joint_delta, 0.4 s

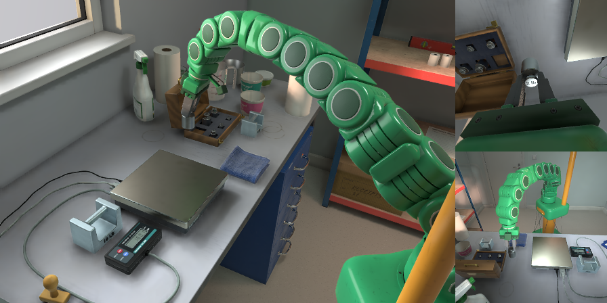R joints -71 19 22 7 -15 25 -28, 678 539 157, 13 23 -96, -87 49 0, 28. Camera -461 562 783, 82 -11 -57, -10 -99 6

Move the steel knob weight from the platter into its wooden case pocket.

R567548481440619545424472
